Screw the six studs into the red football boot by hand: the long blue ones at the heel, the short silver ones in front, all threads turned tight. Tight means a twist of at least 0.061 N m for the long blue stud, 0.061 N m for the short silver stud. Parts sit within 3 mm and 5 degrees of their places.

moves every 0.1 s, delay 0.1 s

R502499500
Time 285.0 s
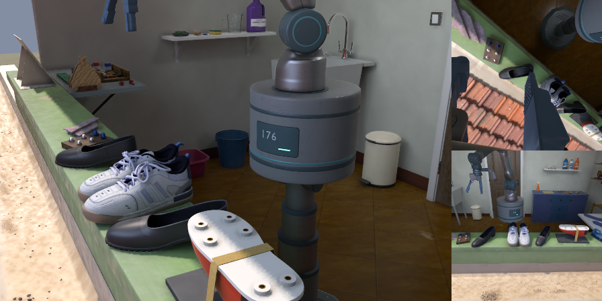C519 R428522582499600500579501438090e519428587

B504501500
B514505500
B528510500
B541515500
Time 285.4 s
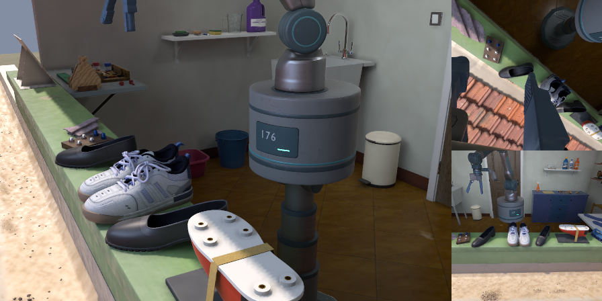C519 R427522577499600499579500438090e517428582

R500499496 B550518500
B556519500
B557520500
B555519500
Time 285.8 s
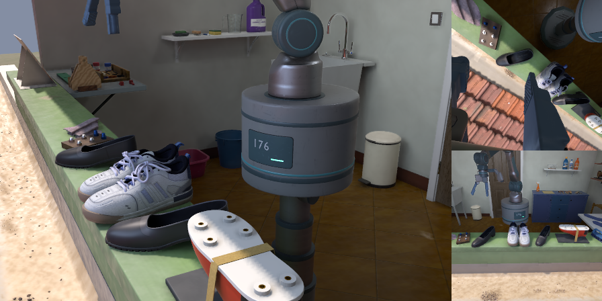C519 R420522556499600500579501438090e511428565

B548517500
B538513500
B526509500
B512504500
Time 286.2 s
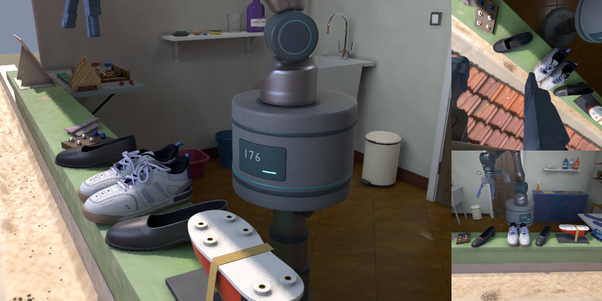C519 R413522537499600500579501438090e504428545

hold
hold
hold
hold
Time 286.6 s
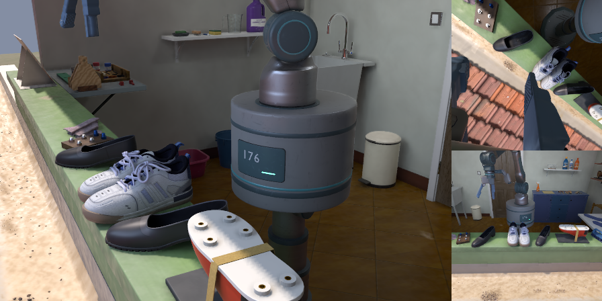C519 R413521537499600500579500438090e503428542

hold
hold
hold
R501503505500503500460
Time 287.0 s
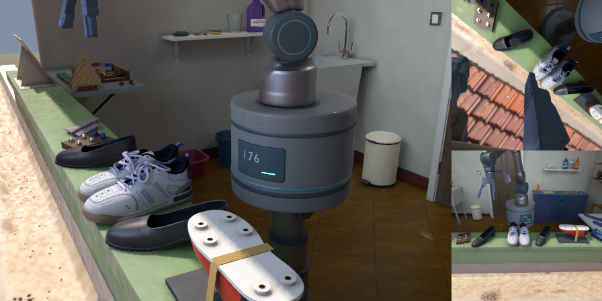C519 R413522536499600500579500438090e503428542

R499508511500506499460
R496516520500508499460
R493522528500509500500
R492530537500510501460
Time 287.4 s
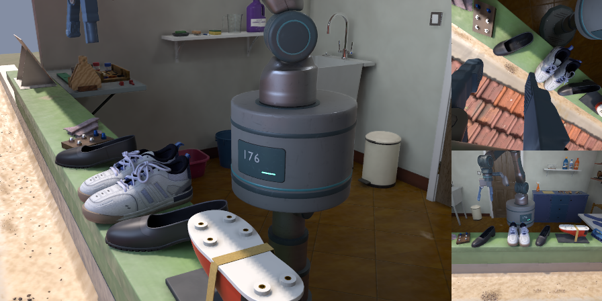C519 R411528544501600500572499430050e499430544

R491535544500512501473
R489539546500515500500
R488540546501516500500
R489540545501516501500
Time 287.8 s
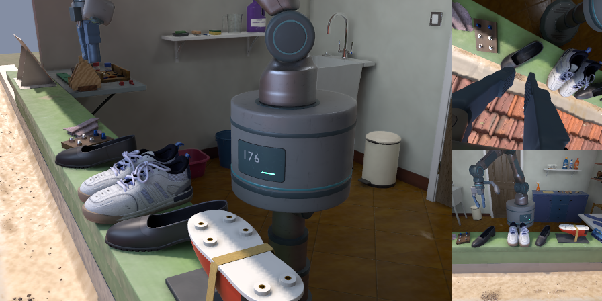C519 R406543560501600499558499419023e491434549

R490540545501515501500
R490541544501513501500
R490542544501511501500
R490543543501511501500
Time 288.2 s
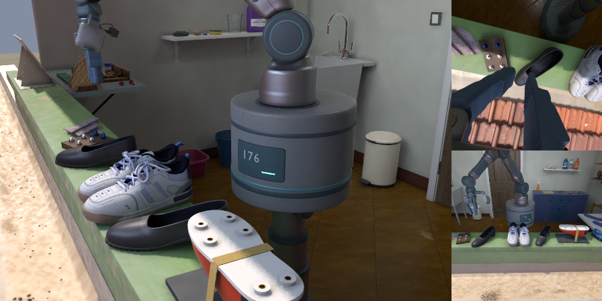C519 R401563582501600499539499408023e476445561

R490543542501510501500
R490545540501508501500
R491546537500505501500
R493542530500504501500
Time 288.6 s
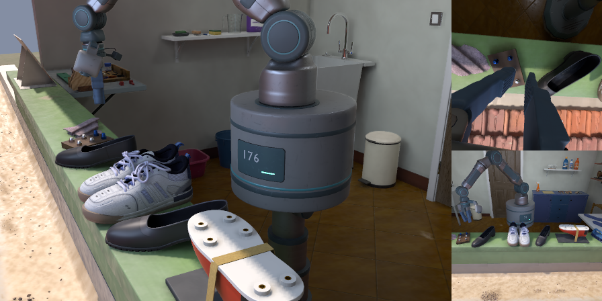C519 R397580597501600499528499404023e468455569

R495536523501503501500
R497527514501502501500
R499520508501502500500
R500512504
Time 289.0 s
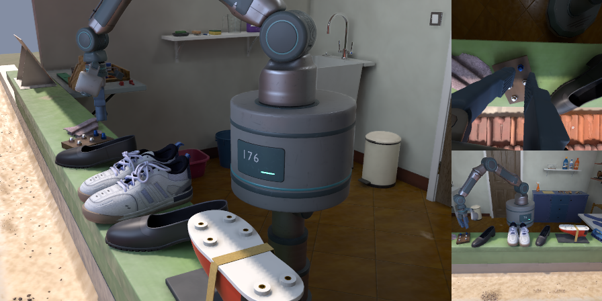C519 R394595606501600499523499403023e460469578

R501507502
R501503500500500501500
R502501500
hold
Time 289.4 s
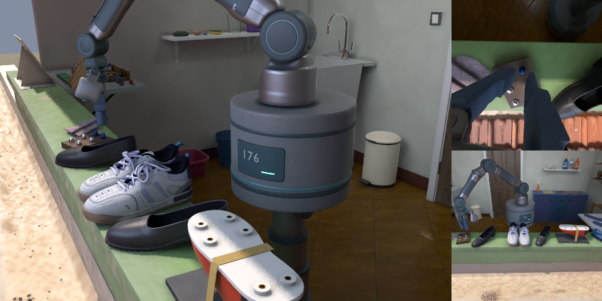C519 R394598606500600500523500403023e459470578

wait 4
R502497500
hold
hold
hold
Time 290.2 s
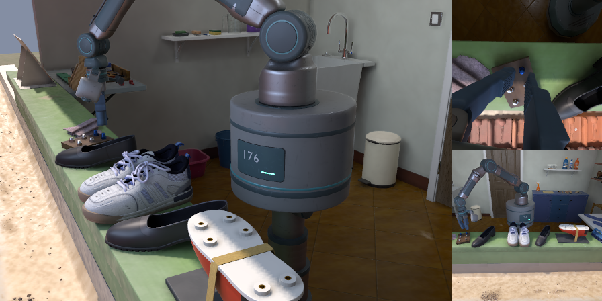C519 R394598606500600500523500403023e459470578

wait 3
R502502500500496500500
R502506500500493500500
R502511500500493500500
R501514500500495500500
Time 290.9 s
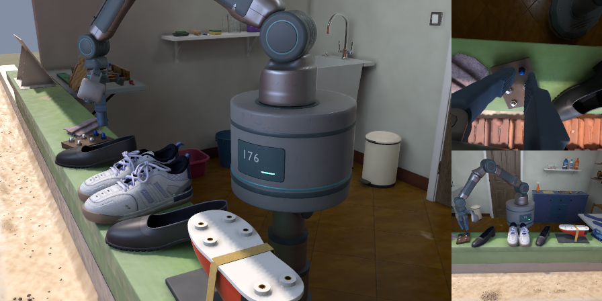C519 R394599606500600500528500404023e459471578

R501513500500497500500
R501511500
R502511500
R502511500500500501500
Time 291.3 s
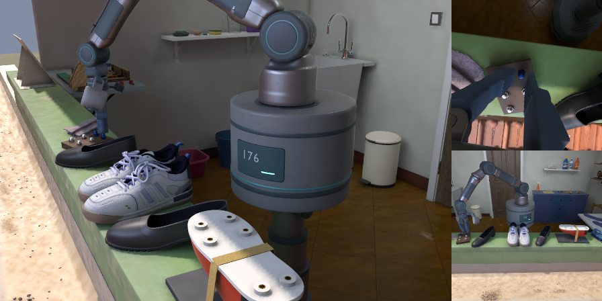C519 R394606606501600500532500405023e456475579

R501509501
R501507501500500500495
R501504502
R501502502
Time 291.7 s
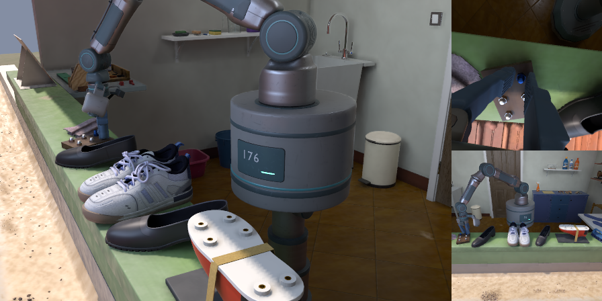C519 R394610607501600500533500405022e455478580

R501501502
R501501501
hold
R501500500500500500494
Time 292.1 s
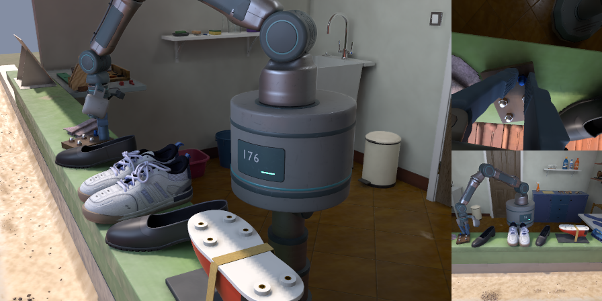C519 R394611607500600500533500405018e455479580

hold
R501500500500500500497
hold
hold
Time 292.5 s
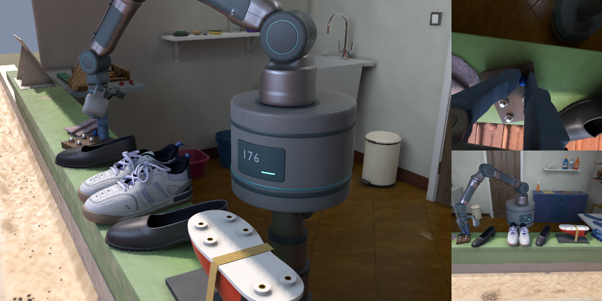C519 R394611607500600500533499405013e455479580

R501497500
R501492500
R502483500
R503475498500499501500
R508469489500495501500
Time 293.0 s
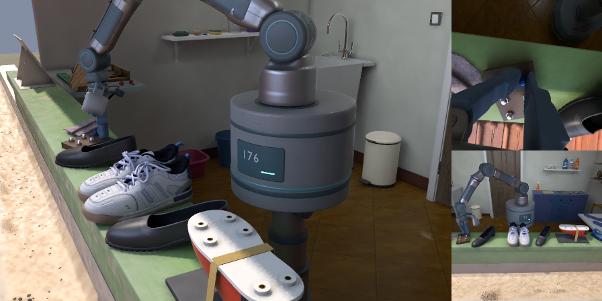C519 R394606607500600500533500405013e457474579

R515467477500490500500
R522469462500487500500
R528473452500485499500
R531478447500479499500
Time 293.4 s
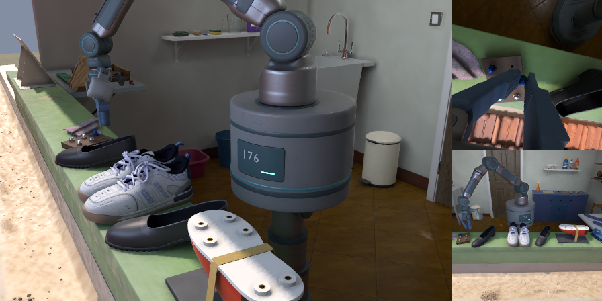C519 R399595598499600500544500410013e462463573

R532481446499474500500
R533484445499472500500
R533485445499472499500
R533487444499471499500
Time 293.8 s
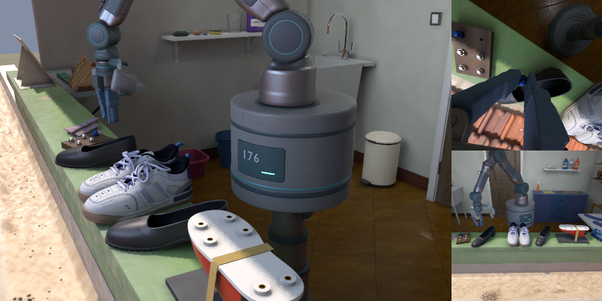C519 R412587575499600500572501431013e471449560

R533488444499471499500
R533489445499471499500
R532490445499471499500
R532491445499471500500
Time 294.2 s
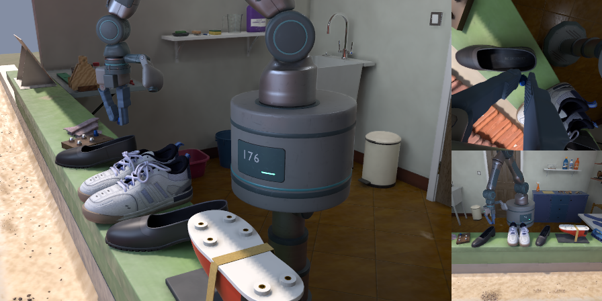C519 R427582548500600500596500471013e482439544

R532491444499471500500
R532491444499472499500
R531492444499472499500
R531493444499471499500
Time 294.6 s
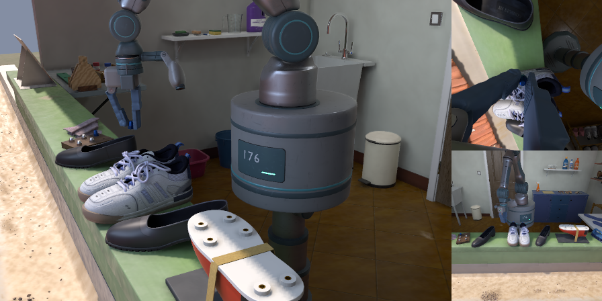C519 R438579528500600501600500507013e489435536

R531493444499471500500
R531493444499471500500
R531494444499471499500
R530494443499471499500
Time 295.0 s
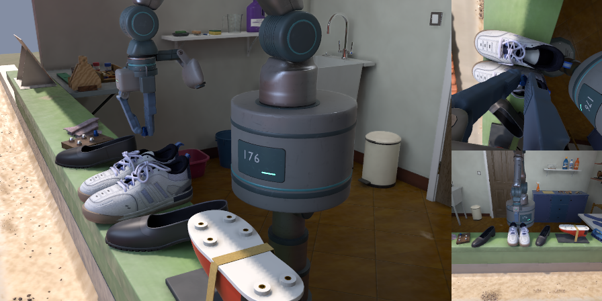C519 R450577504499600501588500547013e497432525

R530495442499471499500
R530495442499471499500
R530495443499471499500
R529495442499471499500
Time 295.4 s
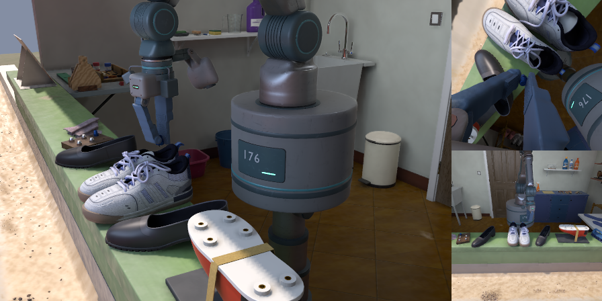C519 R463575480500600501561499579013e504432514

R529495442499472499500
R529496442499472499500
R530496442498471499500
R529496441498471500500
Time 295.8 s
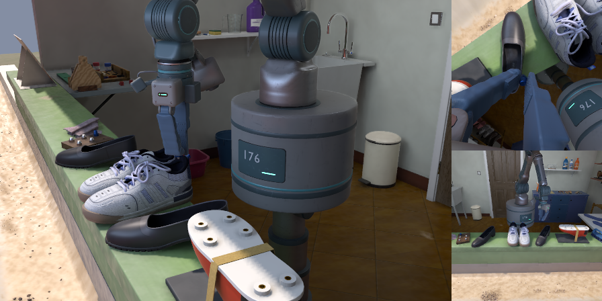C519 R475573456500600501524499597013e510435503

R529496441499471500500
R529497440499471499500
R529497440499471499500
R529497441499471499500
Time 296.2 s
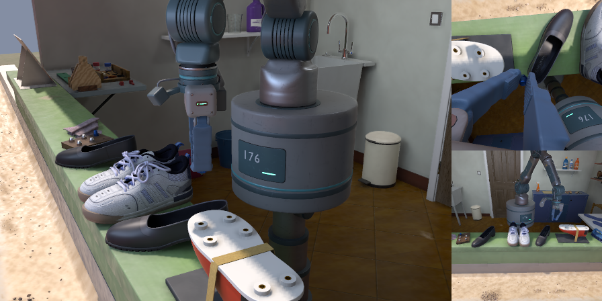C519 R488572428500600501476499597013e516441488

R529497441499472499500
R529498441499475499500
R529498441499478500500
R530498441498481500500
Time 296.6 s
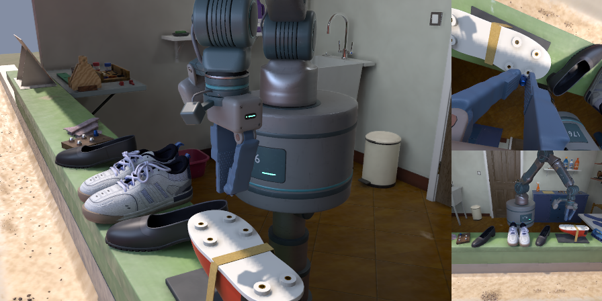C519 R499571406500600501444499583013e520448478

R529498442498483499500
R525498450499487499500
R521499459499491500500
R516499470499494500500
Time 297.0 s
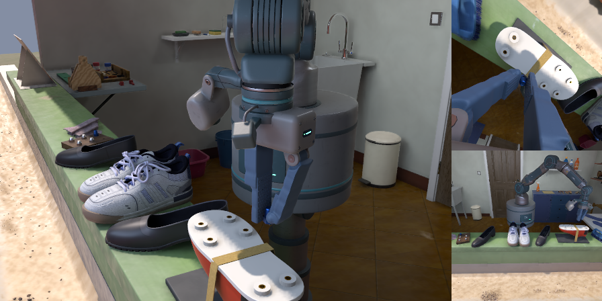C519 R511570382500600501426499567013e526461465

R511499479499495500500
R506499487
R504499493499498499500
R502499497
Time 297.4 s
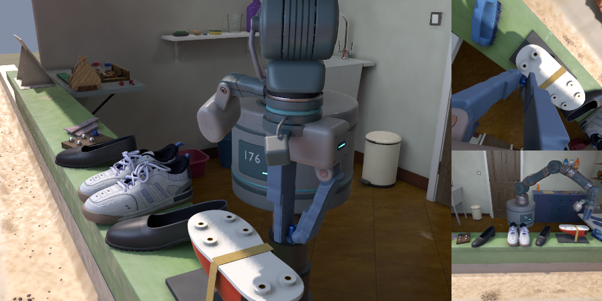C519 R516570372499600501421499561013e528469459

hold
R500499501499500500500
hold
hold
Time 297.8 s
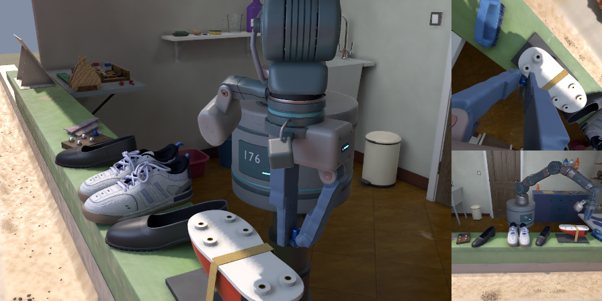C519 R517570371500600500420500560013e528470458

hold
hold
R499498503
R498498504
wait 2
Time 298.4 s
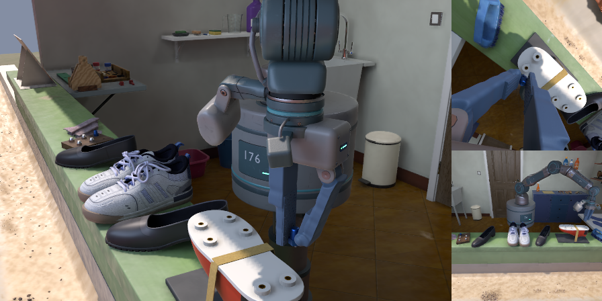C519 R516570371500600500420500560013e528469458

hold
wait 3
R498503501501500501500
R496508501502500502500
R496513500502500502500
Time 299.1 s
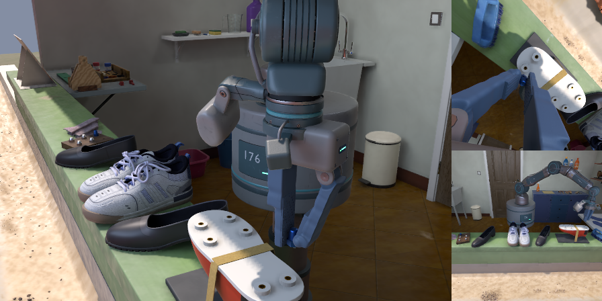C519 R516572371499600501420498560013e528471457

R497514501502500502500
R498514502
R499513502500500501500
R499510502
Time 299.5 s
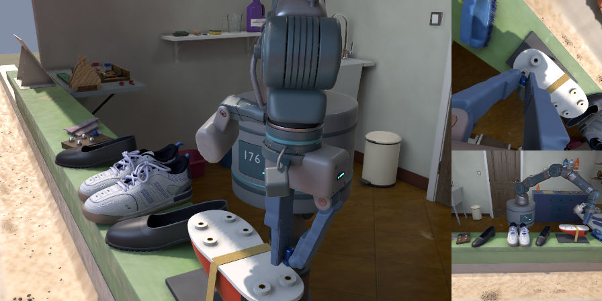C519 R515578371497600504420496560013e528475455

R499507502
R499505502
R500503502
R500501501
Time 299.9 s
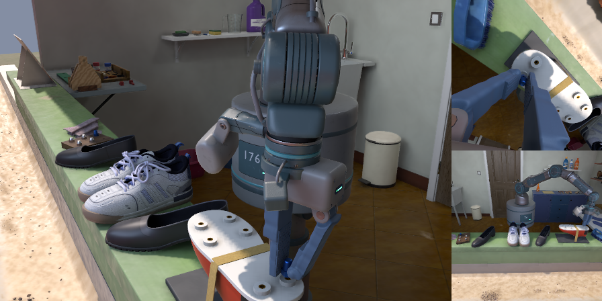C519 R515582371497600503420495560013e528476454

R500501502
hold
hold
R501501503500512500500
R502501503500526500500
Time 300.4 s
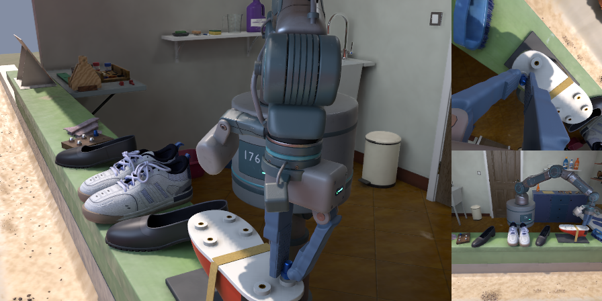C519 R515582370496600503421495561013e528477454

R503501503499542500500
R503501503498553499495
R504501503498559499504
R504501502498560500500
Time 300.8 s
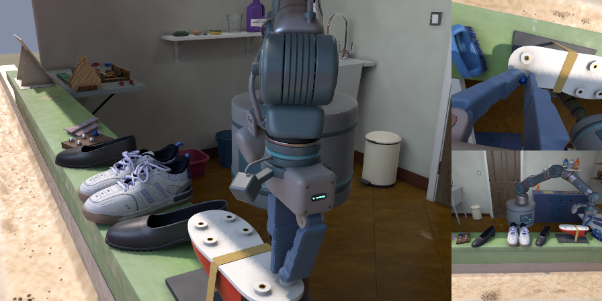C519 R516582371500600503485497599013e528476454

R504501501498560501500
R504501500498560501500
R504501500497560501500
R503501499497560502500
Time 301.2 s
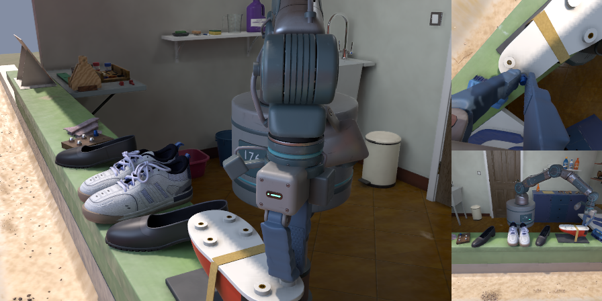C519 R517582371500600502566499575013e528476455

R502501498498560502500
R502501498499560501500
R501501497499560501500
R500501497499560501500
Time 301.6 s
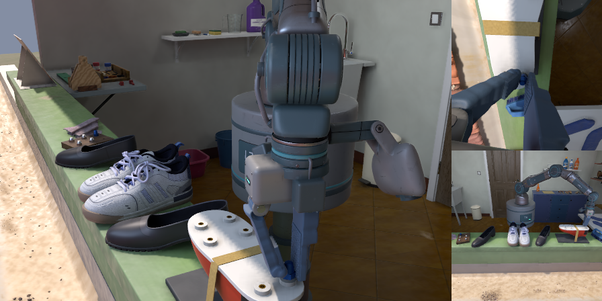C519 R518582369501600501600499498013e529476454

R499501497499560502500
R498501498499560502500
R497501498500560502500
R496501499500560501500
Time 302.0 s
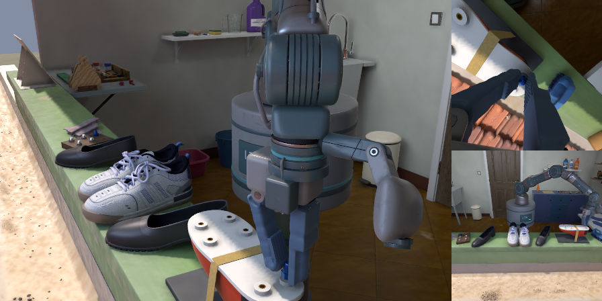C519 R518582368501600500563500422013e528478454

R496501500500560501500
R495501501500560501500
R495501502501560502500
R495502503501560502500
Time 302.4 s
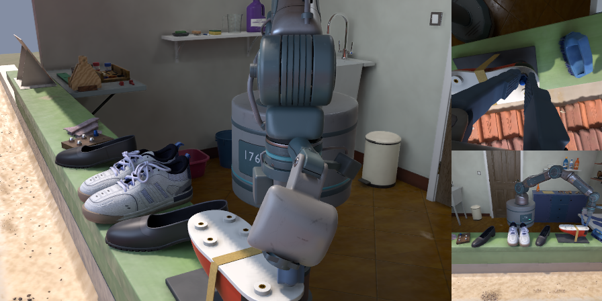C519 R516582367501600499491499400013e528478454

R496502504501560501500
R496502504501558501500
R497502504501548501500
R498502504501535500500
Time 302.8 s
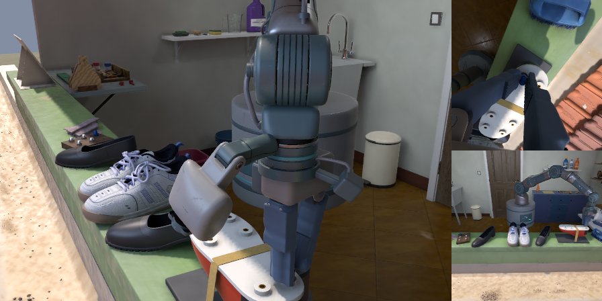C519 R515582368500600499416499446013e527477454

R499502503501519500500
R499502503501507500500
hold
hold
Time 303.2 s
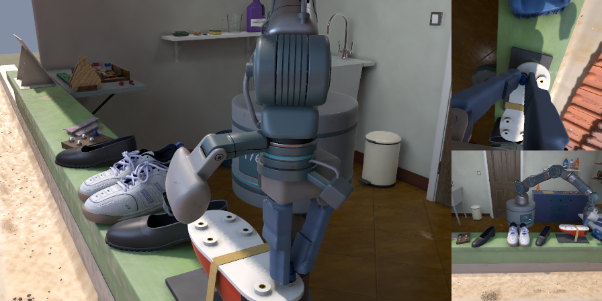C519 R515582368500600499408500461013e527477454

R500498502500500500500
hold
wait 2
R500498502500500500511
hold
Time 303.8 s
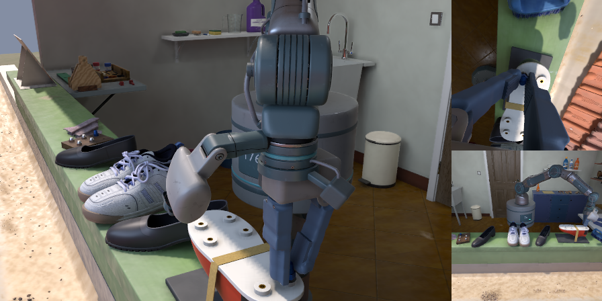C519 R515582368499600499408499461012e527477454

hold
hold
R500499501500497499500
R498500500501489499500
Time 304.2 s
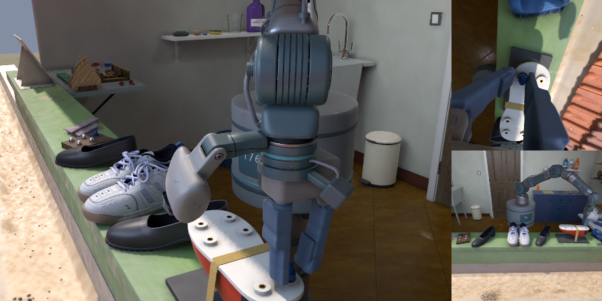C519 R515582368499600499408499461024e527476454

R498500499501477500500
R500499498500459500500
R504498498500445499500
R505498499500440499500
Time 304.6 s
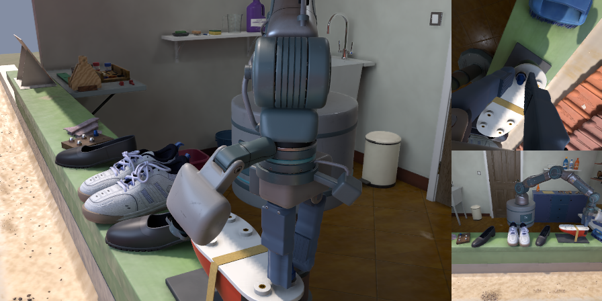C519 R514582367500600500434500425024e527478453

R506498500499439499500
R506498501499439499500
R505498502500439499500
R505499504500439499500
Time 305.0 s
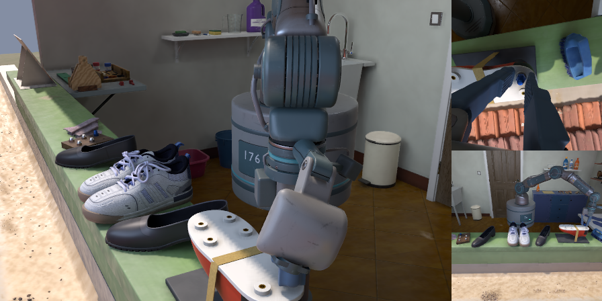C519 R517582367500600500518500402024e528479453

R505499505500439499500
R504498506500439499500
R503498507500439499500
R502498507500440499500
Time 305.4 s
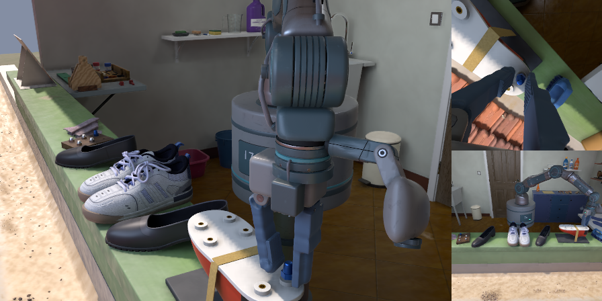C519 R519582368500600500588500452024e529477454

R500498507500440499500
R499498507500439500500
R498498507500439500500
R497498507500439499500
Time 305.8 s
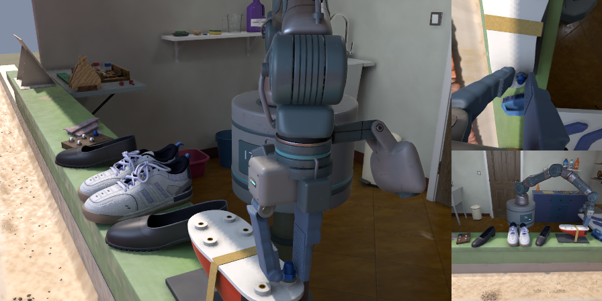C519 R519582371500600500587501549024e529474455

R495498506500439499500
R494499505500439500500
R495499504501440500500
R495499502501440500500
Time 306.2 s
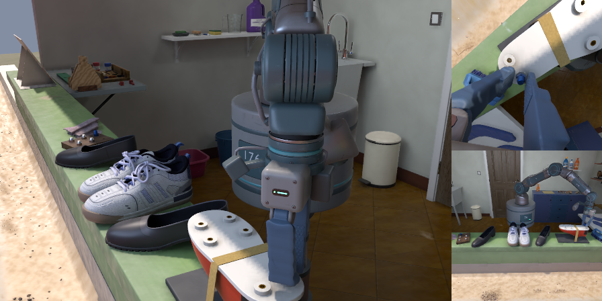C519 R517582372500600500517500599024e528473456

R494498501500439500500
R494498500500439499500
R496498499500445500500
R499500498500459500500
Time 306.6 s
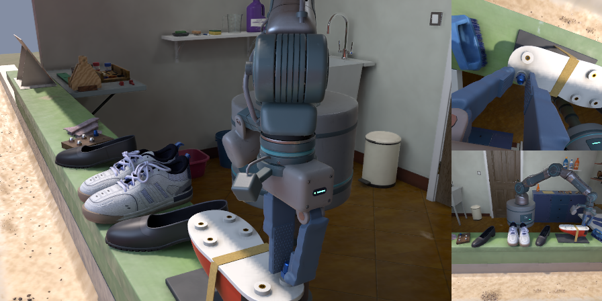C519 R515582372500600500443500582024e527474456

R501499498500475500487
R501500500500489500500
hold
R500500501499500500496
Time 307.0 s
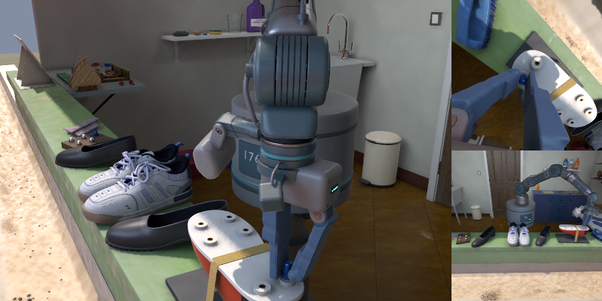C519 R515582371500600501420499560014e527476455

hold
R500500501499500500496
hold
hold
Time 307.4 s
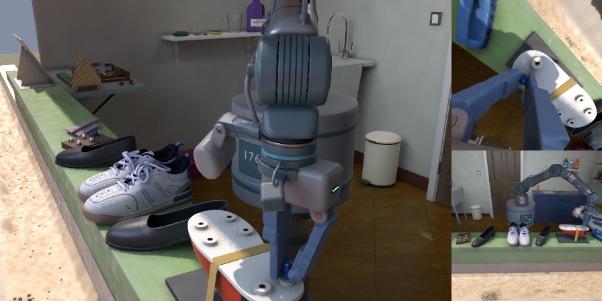C519 R515582371499600500420499560013e527476455

hold
R500500502499513499500
R501500503499527500500
R502500503500542500500
R503500503500553500500
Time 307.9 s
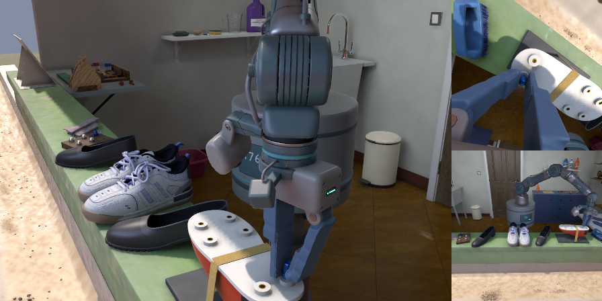C519 R515582371499600500438499578013e527475455

R504500503499559500500
R504500502499560500500
R504500501499560500500
R503500501500560500500
